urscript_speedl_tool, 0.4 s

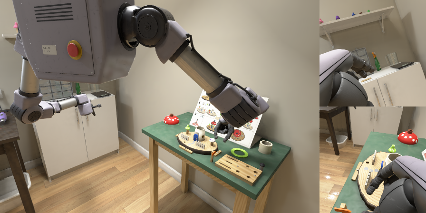R 303 417 742, -36 87 -35, -57 9 81, 16, tips 15 25 124, 22 68 125, 5 44 74, -11 40 66, -27 37 59. L -500 420 1182, -6 70 71, 49 64 -59, 96, tips 15 12 123, 26 -105 124, 5 -106 125, -16 -106 122, -40 -102 103. Base. Camera 528, 0 33 95, 100 -1 0

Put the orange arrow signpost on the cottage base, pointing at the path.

speedl(in_tool([0.019, -0.002, 0.052, -0.02, 0.00, 0.03]), a=5) # right
rq_move(213) # right
set_thumb([0.000, 0.000, 0.000]) # right
set_index([0.000, 0.000, 0.000]) # right
set_middle([0.000, 0.000, 0.000]) # right
set_ring([0.000, 0.000, 0.000]) # right
set_little([0.000, 0.000, 0.000]) # right
speedl(in_tool([0.000, 0.000, 0.000, 0.00, 0.00, 0.00]), a=5) # left
rq_move(0) # left
set_thumb([0.000, 0.000, 0.000]) # left
set_index([0.000, 0.000, 0.000]) # left
set_middle([0.000, 0.000, 0.000]) # left
set_ring([0.000, 0.000, 0.000]) # left
set_little([0.000, 0.000, 0.000]) # left
set_base([0.000, 0.000, 0.000])
